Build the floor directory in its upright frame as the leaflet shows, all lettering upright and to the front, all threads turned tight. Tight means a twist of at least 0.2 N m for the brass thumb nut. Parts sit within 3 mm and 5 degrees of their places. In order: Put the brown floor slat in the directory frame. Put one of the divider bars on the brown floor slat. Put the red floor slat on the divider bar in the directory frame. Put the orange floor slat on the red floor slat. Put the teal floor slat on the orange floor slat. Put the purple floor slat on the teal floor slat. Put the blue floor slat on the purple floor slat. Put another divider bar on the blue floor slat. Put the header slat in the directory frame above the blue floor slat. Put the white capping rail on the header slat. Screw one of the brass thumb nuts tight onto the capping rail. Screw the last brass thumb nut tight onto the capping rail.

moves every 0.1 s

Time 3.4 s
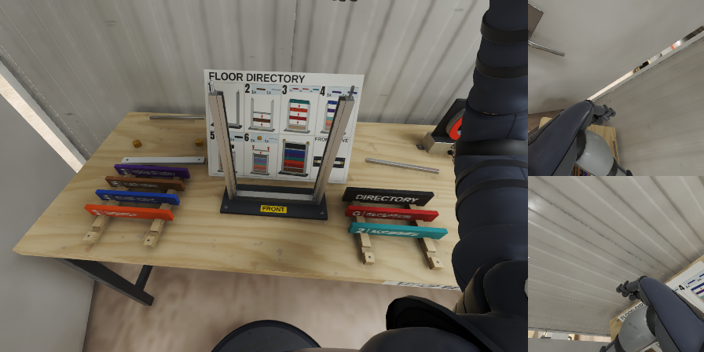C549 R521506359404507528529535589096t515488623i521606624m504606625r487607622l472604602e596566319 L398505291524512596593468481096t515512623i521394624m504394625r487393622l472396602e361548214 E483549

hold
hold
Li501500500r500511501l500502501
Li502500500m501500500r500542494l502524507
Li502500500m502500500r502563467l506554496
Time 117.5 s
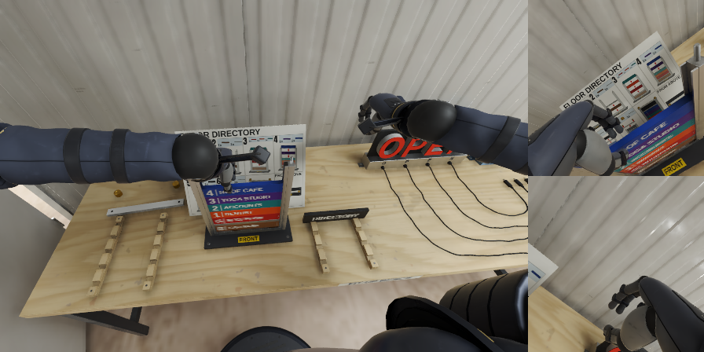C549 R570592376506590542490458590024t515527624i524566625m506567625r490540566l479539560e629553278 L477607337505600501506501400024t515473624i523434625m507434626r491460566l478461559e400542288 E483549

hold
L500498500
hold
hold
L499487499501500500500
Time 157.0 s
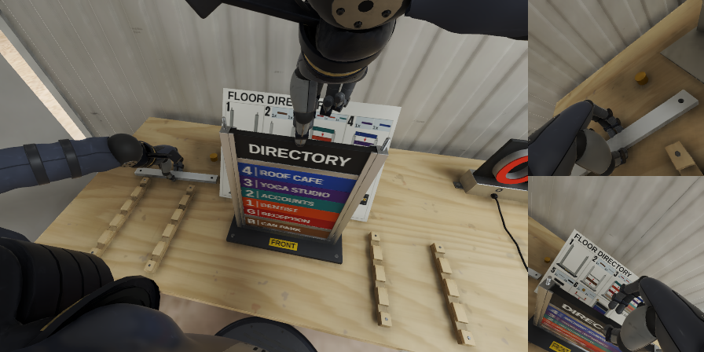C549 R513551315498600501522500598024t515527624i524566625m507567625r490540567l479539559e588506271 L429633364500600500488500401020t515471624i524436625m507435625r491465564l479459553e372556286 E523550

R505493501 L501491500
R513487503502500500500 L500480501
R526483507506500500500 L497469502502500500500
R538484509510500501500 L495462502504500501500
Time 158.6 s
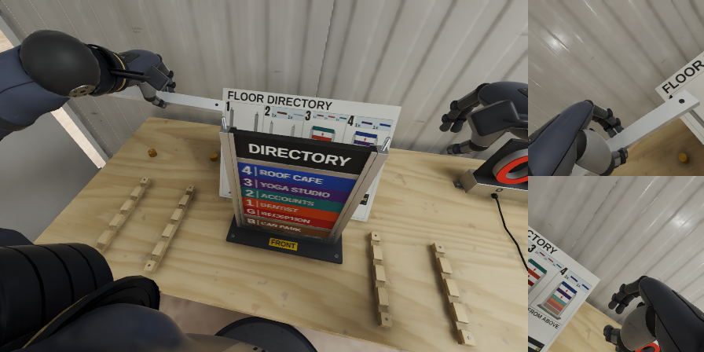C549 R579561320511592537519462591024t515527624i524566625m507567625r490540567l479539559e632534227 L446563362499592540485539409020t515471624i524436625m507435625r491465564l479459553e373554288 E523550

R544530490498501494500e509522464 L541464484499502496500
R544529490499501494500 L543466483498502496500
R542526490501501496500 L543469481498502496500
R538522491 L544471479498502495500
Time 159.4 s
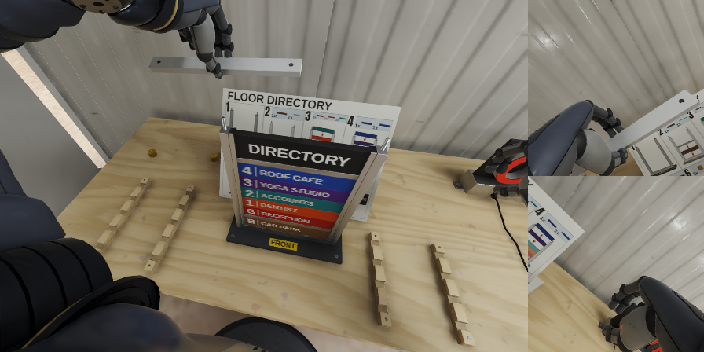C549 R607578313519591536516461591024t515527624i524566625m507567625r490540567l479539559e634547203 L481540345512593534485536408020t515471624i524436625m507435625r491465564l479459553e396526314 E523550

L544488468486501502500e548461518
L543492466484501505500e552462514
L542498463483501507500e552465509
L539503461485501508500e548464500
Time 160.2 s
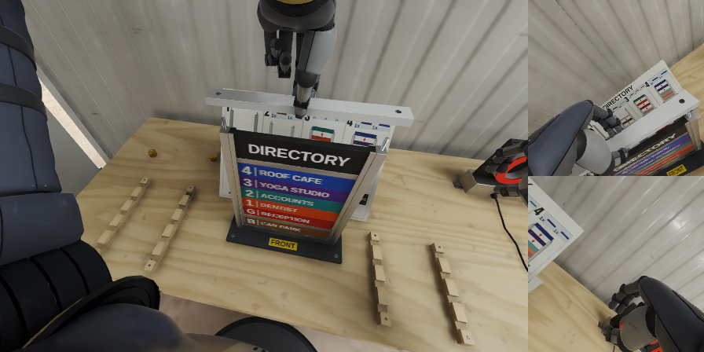C549 R607578313519591536517461590024t515527624i524566625m507567625r490540567l479539559e634547204 L512540315500600500481500402020t515471624i524436625m507435625r491465564l479459553e432501319 E523550

L501508498
hold
L500500499
hold
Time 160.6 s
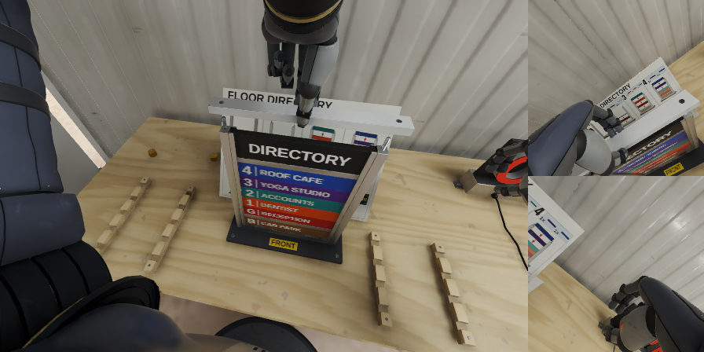C549 R607578313519591536517461590024t515527624i524566625m507567625r490540567l479539559e635547203 L512542314500600499481499402020t515471624i524436625m507435625r491465564l479459553e433501319 E523550

L500500500
L500503501500499501500
L500507501501499502500
L500509500
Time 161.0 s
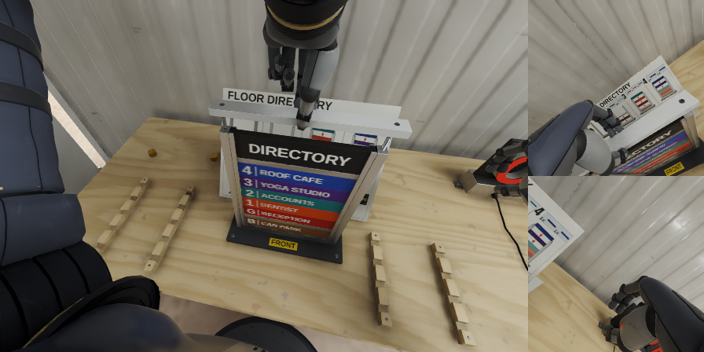C549 R607578313519591536517461590024t515527624i524566625m507567625r490540567l479539559e635547203 L513544314499600500482499402020t515471624i524436625m507435625r491465564l479459553e434501320 E523550

L500508500
L500508500
L499507500
hold
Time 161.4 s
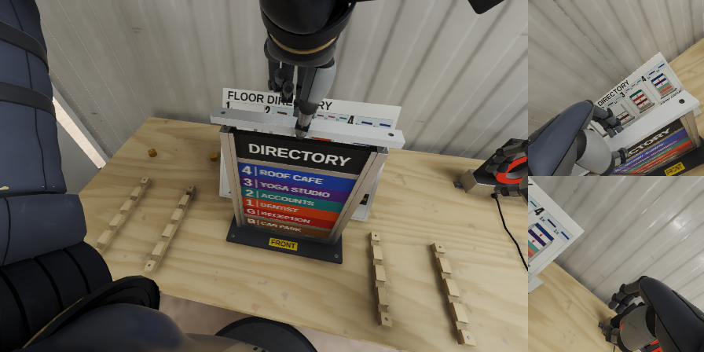C549 R607578313519591536517461590024t515527624i524566625m507567625r490540567l479539559e635547203 L513548314498600500482500402020t515471624i524436625m507435625r491465564l479459553e434502321 E523550

L500501500
hold
hold
L500504500
L500508500
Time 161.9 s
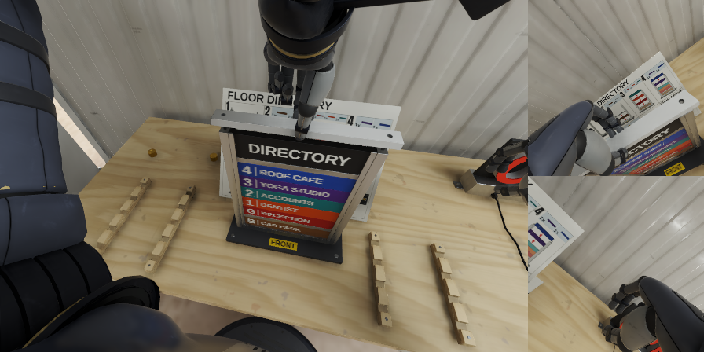C549 R607578313519591536517461590024t515527624i524566625m507567625r490540567l479539559e634547203 L513549314498600500482500402020t515471624i524436625m507435625r491465564l479459553e434502321 E523550

L500509500
L500507500
hold
hold
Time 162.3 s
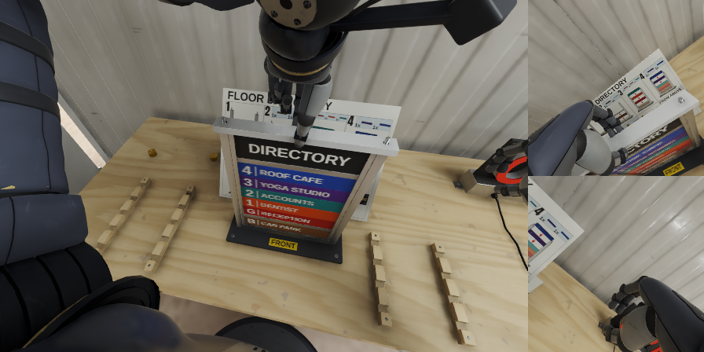C549 R607578313519591536517461590024t515527624i524566625m507567625r490540567l479539559e635547203 L513551314498600500482500402020t515471624i524436625m507435625r491465564l479459553e435503322 E523550

L500501500t502483494i499509497m499508497r500501501
Lt500494498i500503499m500503499r500500501
Lt500501500i500499500m500499500r500500499
Lt500502500i500498500m500498500r500499499
Lt500503500i500497500m500497500
Lt500504500i500496500m500496500
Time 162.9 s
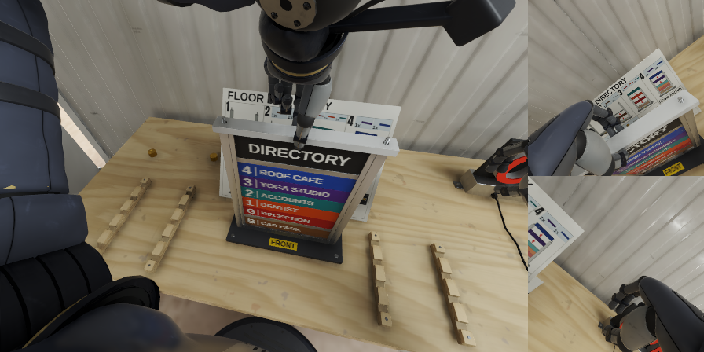C549 R607578313519591536517461590024t515527624i524566625m507567625r490540567l479539559e634547203 L513552314498600500482500402027t515475624i525433625m507432625r491465564l479459553e435503322 E523550

Lt500506500i499493500m500494500r500498500l500501502
Lm500495500r500497501l500500503
Ll500501503
Lr499497502l500500503
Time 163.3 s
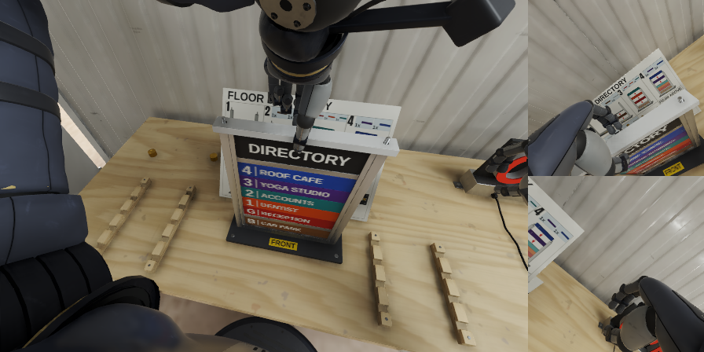C549 R607578313519591536517461590024t515527624i524566625m507567625r490540567l479539559e634547203 L513552314498600500482500402038t515479624i524427625m507427625r491463565l479460556e435503322 E523550

hold
Ll500500502
Lm499500500r500499500
hold
L500499500l500501501
L500495500
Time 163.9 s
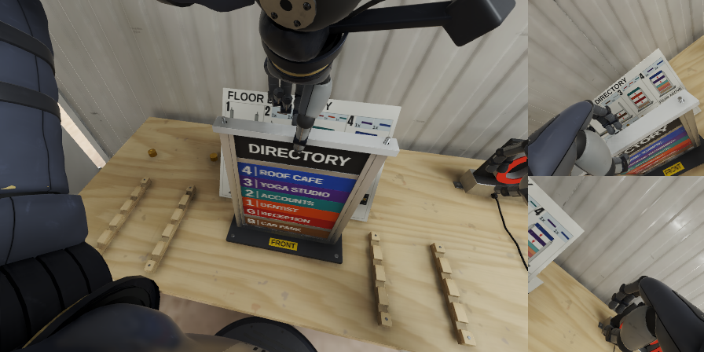C549 R607578313519591536517461590024t515527624i524566625m507567625r490540567l479539559e634547203 L513552314498600500482500402038t515480624i524426625m506426625r490460566l478460559e435503322 E523550

L500491500
L499488499
L499488499
L500492500
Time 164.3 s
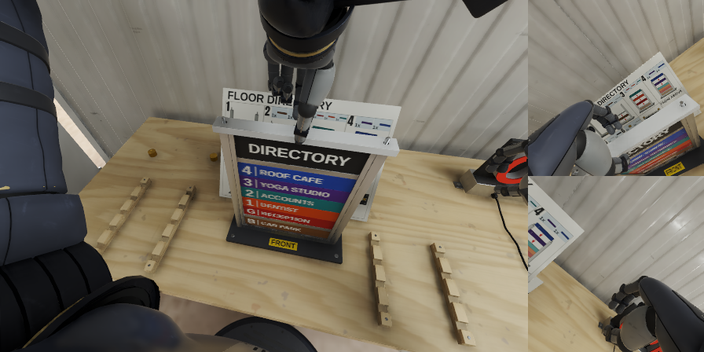C549 R607578313519591536517461590024t515527624i524566625m507567625r490540567l479539559e634547203 L512547314498600500482500402039t515480624i524426625m506426625r490460566l478461559e434502321 E523550

hold
L500500500
hold
L499498500
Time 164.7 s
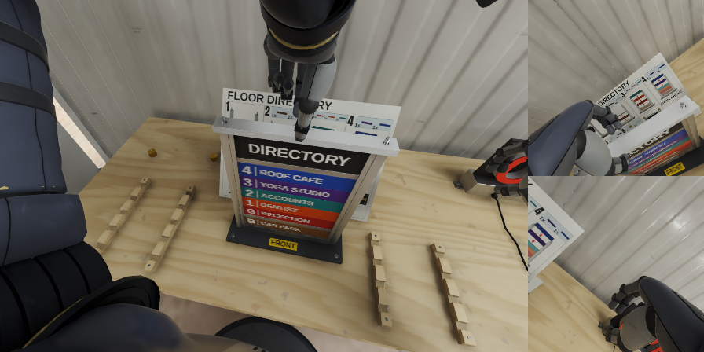C549 R607578313519591536517461590024t515527624i524566625m507567625r490540567l479539559e634547203 L513547314498600500482500402039t515480624i524426625m506426625r490460566l478461559e434502320 E523550

L498488502
L495479506501500498500
L486479517504501496500
L476485527507502494500e461513497
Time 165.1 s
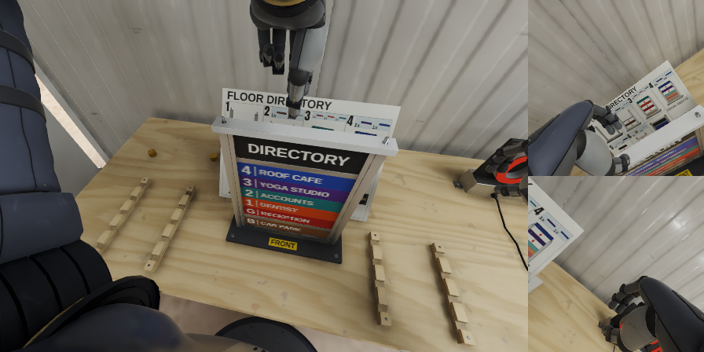C549 R607578313519591536517461590024t515527624i524566625m507567625r490540567l479539559e634547204 L509539319502600504481504402039t515480624i524426625m506426625r490460566l478461559e429502320 E523550

L468496534511502492500e451523497
L465505537515502491500e447532496
L464512537516502493500e447538494
L465515536516503495500e450542490
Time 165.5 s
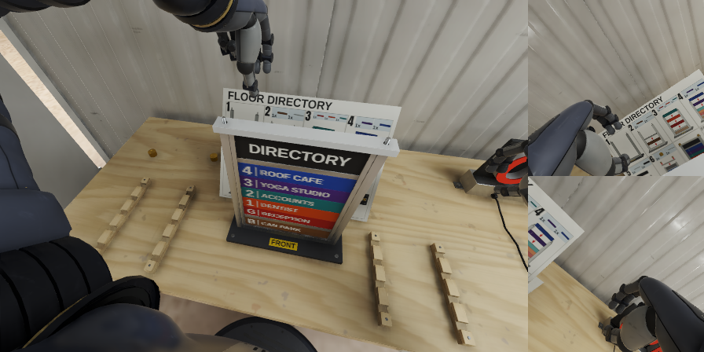C549 R607578313519591536517461590024t515527624i524566625m507567625r490540567l479539559e635547203 L495542335514596524479526406039t515480624i524426625m506426625r490460566l478461559e408515318 E523550

L465517536514503499500e455542487
L464518536511502502500e460540483
L464518536507502504500e465537481
L464519535504502505500e469534479
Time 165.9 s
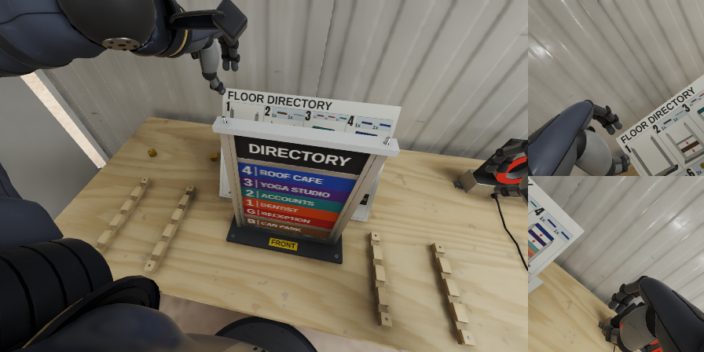C549 R607578313519591536517461590024t515527624i524566625m507567625r490540567l479539559e635547203 L480549351512592536474538411039t515480624i524426625m506426625r490460566l478461559e390532311 E523550

L464522533503502506500
L464525532503502506500
L467530530503503505500
L471535528503503504500
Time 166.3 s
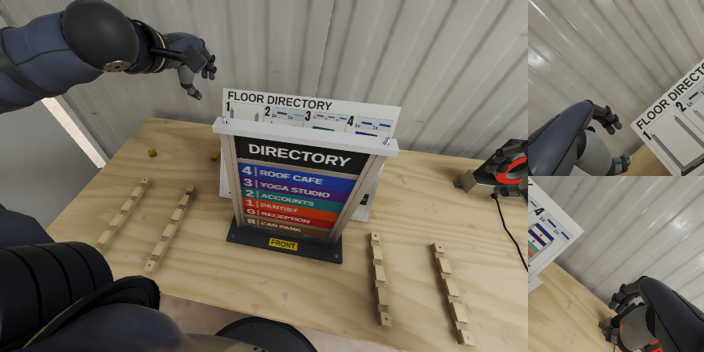C549 R607578313519591536517461590024t515527624i524566625m507567625r490540567l479539559e635547203 L467559363506592539469539413039t515480624i524426625m506426625r490460566l478461559e380545302 E523550

L476540526502503504500
L482544524501502504500
L488548521497503503500
L491550520491503502500
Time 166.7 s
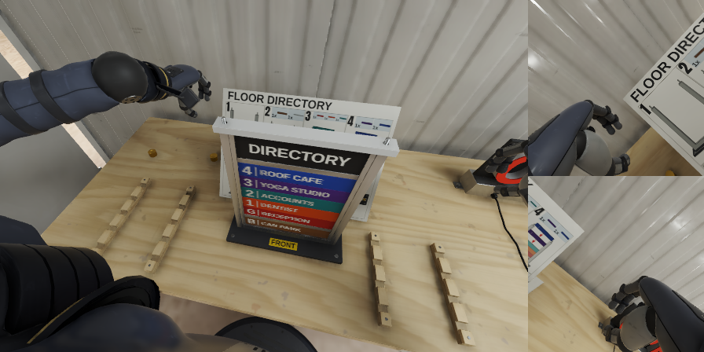C549 R607578313519591536517461590024t515527624i524566625m507567625r490540567l479539559e634547203 L458580375503593537462535414039t515480624i524426625m506426625r490460566l478461559e376551296 E523550

L494549519486503502500
L497547517484502502500
L499547515483502502500
L500548513482502502500e516495522
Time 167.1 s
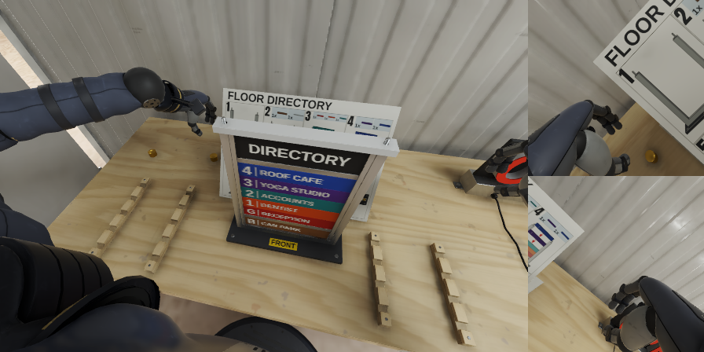C549 R607578313519591536517461590024t515527624i524566625m507567625r490540567l479539559e635547203 L456598380501599517458515410039t515480624i524426625m506426625r490460566l478461559e380550303 E523550

L500548511485502501500e516494521
L501545509490502500500
L500536504495501500500
L500525501
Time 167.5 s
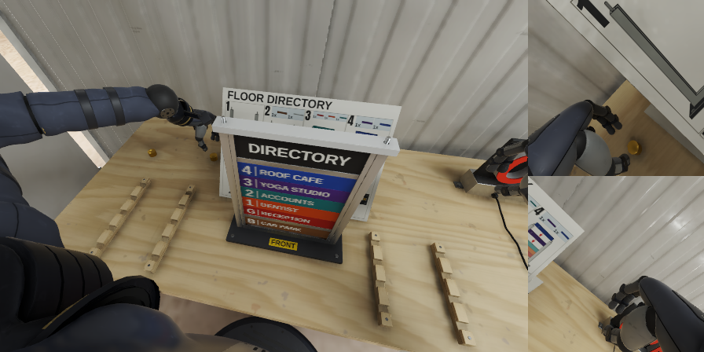C549 R607578313519591536517461590024t515527624i524566625m507567625r490540567l479539559e634547203 L457618383500600500456500410039t515480624i524426625m506426625r490460566l478461559e386549310 E523550

L500512499
hold
hold
hold
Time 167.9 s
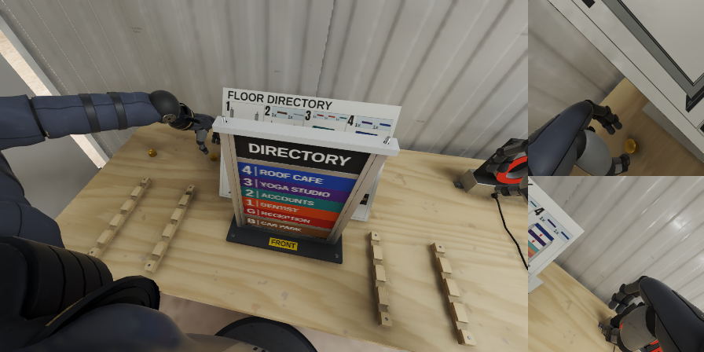C549 R607578313519591536517461590024t515527624i524566625m507567625r490540567l479539559e634547203 L457620383500600500456500410039t515480624i524426625m506426625r490460566l478461559e387550311 E523550

L500509501
L500518501
L500522500
L500521499
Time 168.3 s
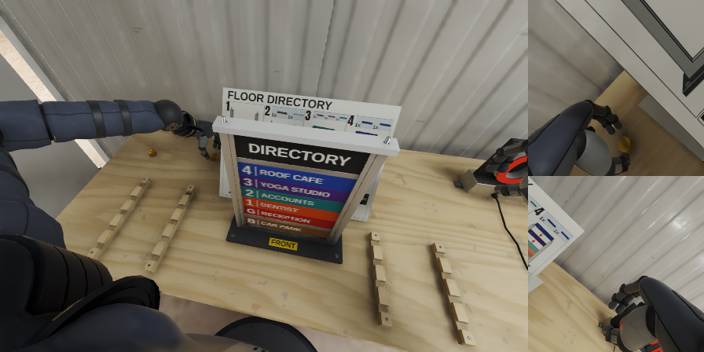C549 R607578313519591536517461590024t515527624i524566625m507567625r490540567l479539559e634547203 L457627383500600500456500410039t515480624i524426625m506426625r490460566l478461559e388551312 E523550

L500517499
L500512500
hold
hold
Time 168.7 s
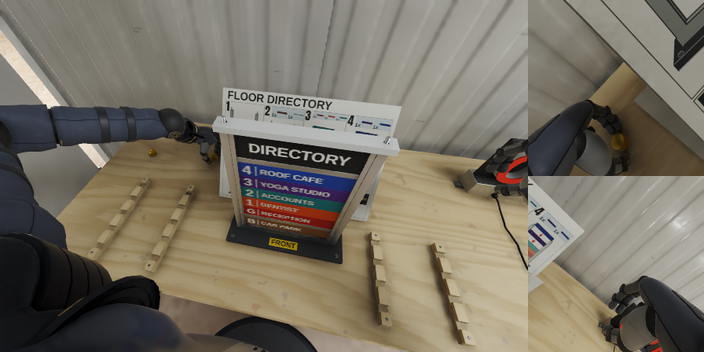C549 R607578313519591536517461590024t515527624i524566625m507567625r490540567l479539559e634547203 L457632383500600500456500410039t515480624i524426625m506426625r490460566l478461559e389552313 E523550

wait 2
L500500500
Lt500496500i500504500m500505500
hold
Li500504500m500505500
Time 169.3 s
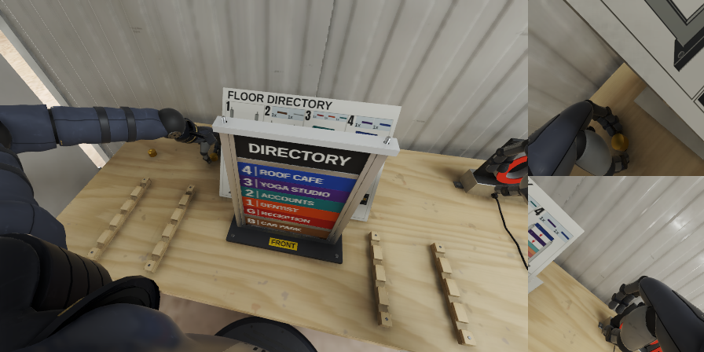C549 R607578313519591536517461590024t515527624i524566625m507567625r490540567l479539559e635547203 L457632383500600500456500410031t515477624i524430625m506431625r490460566l478461559e389552313 E523550

Lt500497500i500504500m500505500
Li500504500m500505500
Lt500497500i500504500m500505500
Lt500497500i500504500m500505500
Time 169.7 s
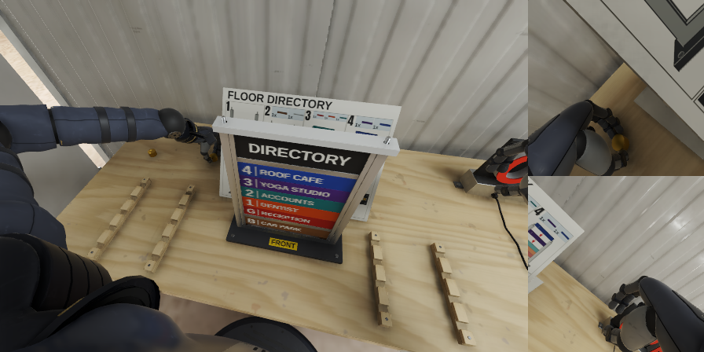C549 R607578313519591536517461590024t515527624i524566625m507567625r490540567l479539559e634547203 L457632383500600500456500410024t515474624i524434625m506436625r490460566l478461559e389552313 E523550

Lt500497500i500504500m500505500
Lt500501500i500504500m500500499
Li500504500m500499499
Lt500499500i500500501m500501499
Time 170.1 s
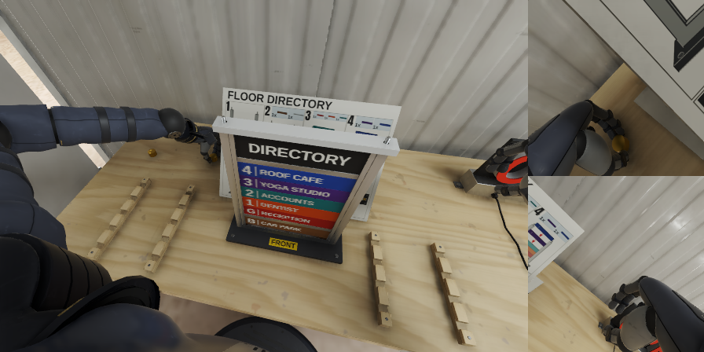C549 R607578313519591536517461590024t515527624i524566625m507567625r490540567l479539559e634547203 L457631383500600500456500410022t515475624i524439625m506437625r490460566l478461559e389552313 E523550

Lt501492499i499501499m500505499r500500499
Lt501487497i499504498m500507498r500500497l501500497
Lt501490498m500505499
Lt501489498m500506498r500500497
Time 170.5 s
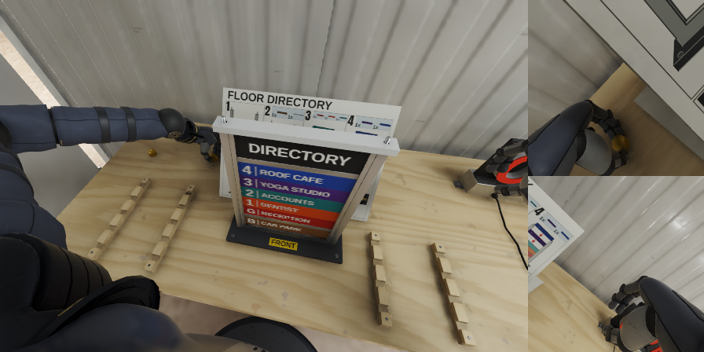C549 R607578313519591536517461590024t515527624i524566625m507567625r490540567l479539559e635547203 L457632383500600500456500410019t515473624i524438625m506438625r490460563l479461557e389552313 E523550

Li499505499r500500497l501499498
Lt501489497l501499498
Lm500507497r500500497l500499498
Lt500488497i499505498l500500498
L500495500r500499497l500500498
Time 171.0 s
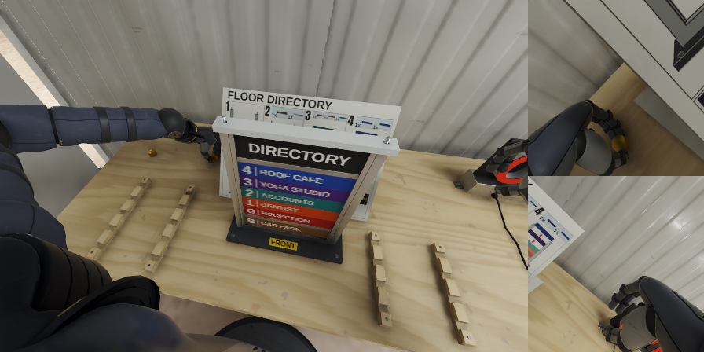C549 R607578313519591536517461590024t515527624i524566625m507567625r490540567l479539559e635547203 L457632383500600500456500410019t515472624i523439625m506438625r490460560l479460554e389552313 E523550

L500487500t500487496l500499498
L500477499501500500500r500499498
L499469497502500500500t501486496m499508497r500499499l500499499
L497460493505499500500t501485496i499506498l500499499
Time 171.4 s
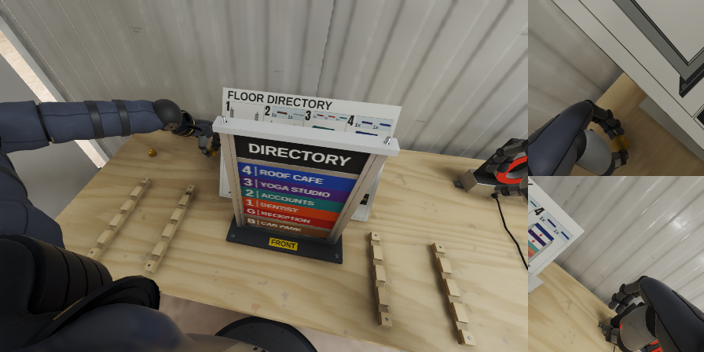C549 R607578313519591536517461590024t515527624i524566625m507567625r490540567l479539559e634547203 L457625383500600501456501410019t515472624i523438625m506438625r490459557l479459552e386551311 E523550

L495453488510498500500t501484496i499507498m500509496r499499499
L494451484515498499500r499499499
L495452482518498499500r500499499
L495453482518497499500i499506498r500499499
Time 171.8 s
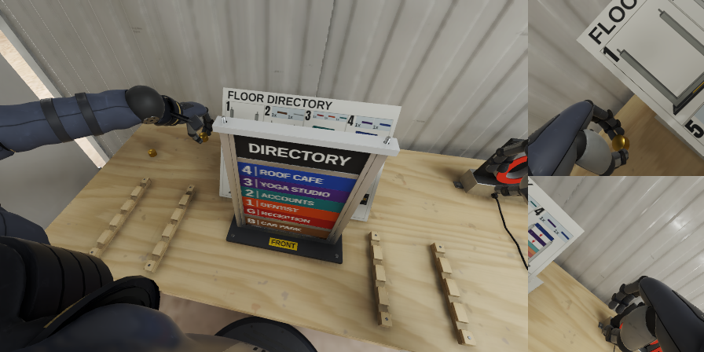C549 R607578313519591536517461590024t515527624i524566625m507567625r490540567l479539559e635547203 L454605378501598518459517411019t515472624i524439625m507439625r490458556l478458551e378552299 E523550

L496452481516497499500
L497451481512497499500
L498450481508497499500
L499449482503497498500
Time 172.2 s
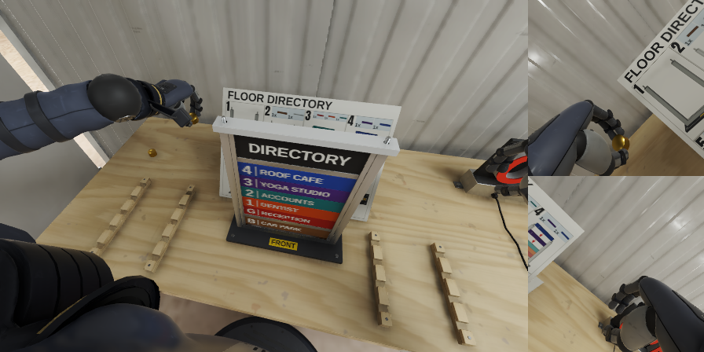C549 R607578313519591536517461590024t515527624i524566625m507567625r490540567l479539559e635547203 L453582370501592540464538415019t515472624i524439625m507439625r490457556l478458551e373553290 E523550

L502449482500497498500
L506450481499497498500
L511451481498497498500
L517453479497497497500
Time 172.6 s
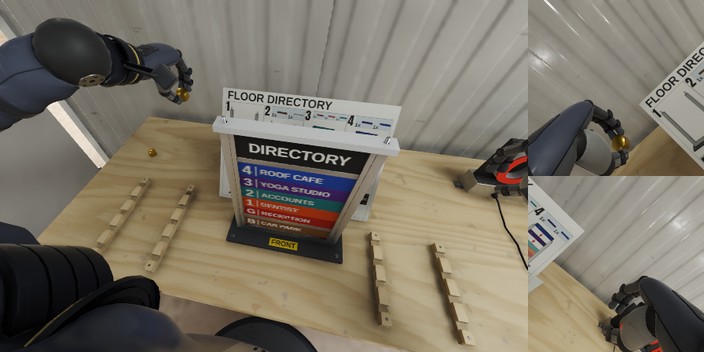C549 R607578313519591536517461590024t515527624i524566625m507567625r490540567l479539559e635547203 L455560362502592540469539413019t515472624i524439625m507439625r490457556l478458551e375551292 E523550

L524457476497497496500e515475525
L529464472494498496500
L531470468489498497500
L532477464485497499500
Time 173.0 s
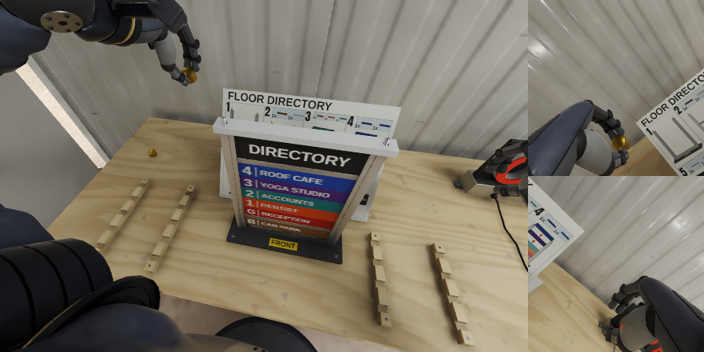C549 R607578313519591536517461590024t515527624i524566625m507567625r490540567l479539559e635547204 L466545350506595532475532409019t515472624i524439625m507439625r490457556l478458551e382539304 E523550

L531481462483497501500
L529485460482498502500e533458519
L528487458483498503500e533459514
L525490459486498503500e532464510
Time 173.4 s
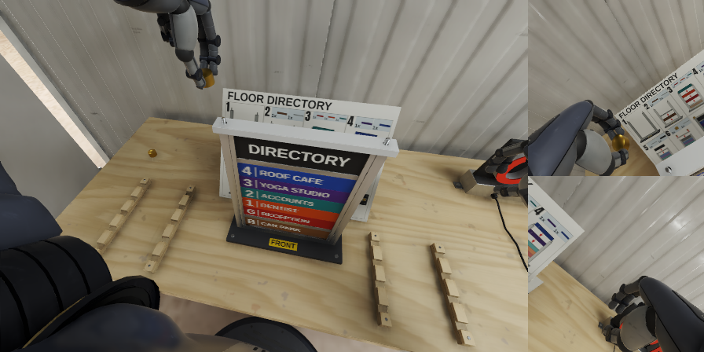C549 R607578313519591536517461590024t515527624i524566625m507567625r490540567l479539559e634547203 L478539332503600509478509403019t515472624i524439625m507439625r490457556l478458551e396522312 E523550

L521495463491498503500
R500500500 L515501473495499502500i499505499m499510496
L508507485
L502508494
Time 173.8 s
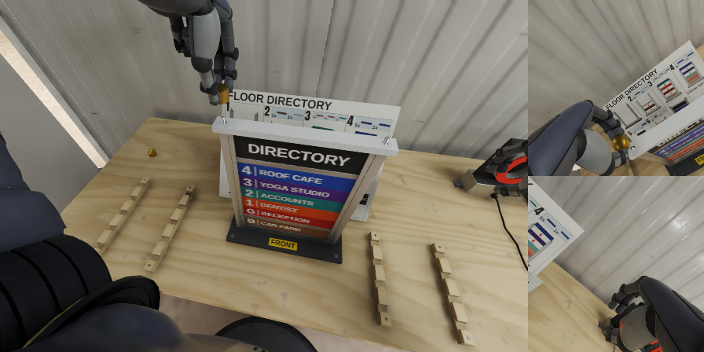C549 R607578313519591536517461590024t515527624i524566625m507567625r490540567l479539559e634547204 L484538321500600501480501402019t515472624i524438625m506439625r490457556l478458551e403514314 E523550

hold
L500501500
L501500500499500500500
hold
